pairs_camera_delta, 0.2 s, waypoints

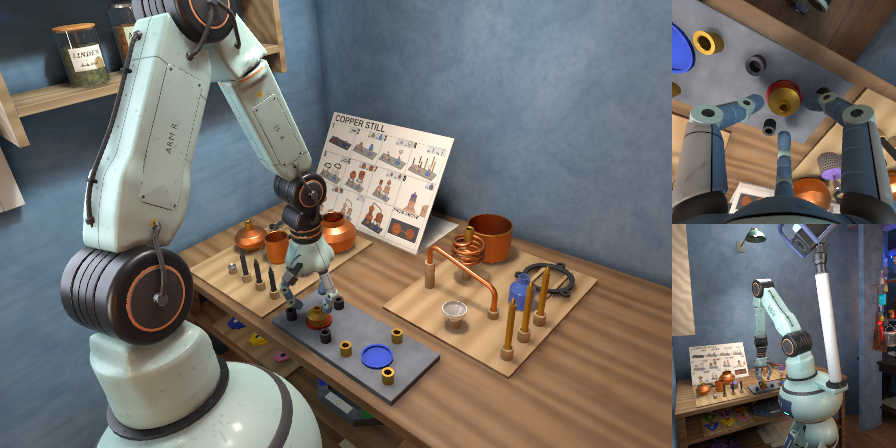R -41 154 998, 9 87 48, -64 -32 70, 53, tips 0 -34 146, 30 17 146, -30 18 146. Base. Camera 1472, -8 -87 -49

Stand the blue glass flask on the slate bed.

position x=+14 y=-8 z=-3 rotation rx=+0.1 ry=+0.9 rz=+0.5 grip=-10 thumb thumb_x=+0 thumb_y=+4 thumb_z=+0 index index_x=-3 index_y=-2 index_z=+0 middle middle_x=+8 middle_y=-5 middle_z=+0 | base forward=+0 left=+0 turn_left=+0.0
